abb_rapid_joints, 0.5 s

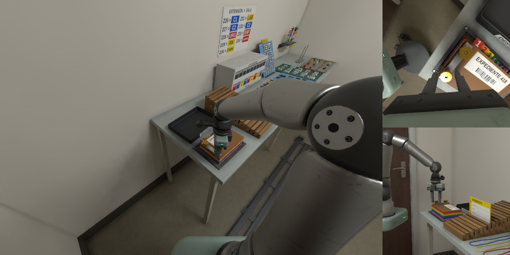R joints 39 9 47 121 -8 53 -71, 428 32 79, 0 0 -100, 100 -10 0, 42. Torso joints 369. Base. Head 0 42. Camera 16 150 588, 74 0 -67, 0 -100 0
MoveAbsJ [38.9,9.2,47.1,121.2,-8.4,52.6,-71.5], vmax, fine, tool0;
g_MoveTo 41.8;
Set_torso [369.5];
Set_base [0.0,0.0,0.0];
Set_head [-0.1,41.9];

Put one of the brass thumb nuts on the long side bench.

MoveAbsJ [30.3,8.0,37.6,121.2,-6.4,52.5,-10.6], vmax, fine, tool0;
Set_base [0.2,-0.1,0.0];
